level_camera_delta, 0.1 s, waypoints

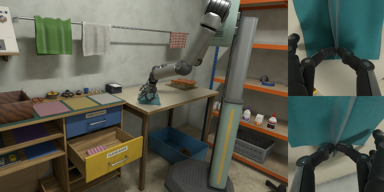R 73 490 1767, -22 95 23, -94 -14 -32, 0, tips 0 -12 143, 23 78 145, 0 5 143, -23 80 144. L 72 493 1524, -9 94 33, 98 13 -11, 0, tips 0 11 144, 23 -77 145, 0 -7 144, -23 -88 141. Base. Camera 1286, 2 29 96, 100 -6 0

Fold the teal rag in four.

R504494502500500501500t500511495i500500500m500486494r500499500 L504494500501500502499t500495498i500499500m500506498r500500499 B500500500
